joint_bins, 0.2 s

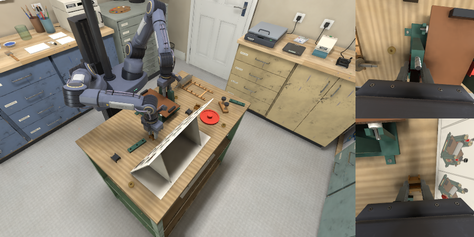R joints 22 64 57 70 -69 83 -54, 589 -170 24, 0 0 -100, 100 3 0, 29. L joints -16 34 6 97 -26 60 37, 460 84 85, 0 0 -100, 0 -100 0, 28. Torso joints 483. Base. Camera 1024 -538 777, -40 54 -74, 78 63 4

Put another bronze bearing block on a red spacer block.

128 128 128 128 128 128 128 43 127 129 128 127 127 129 129 99 128 128 128 128
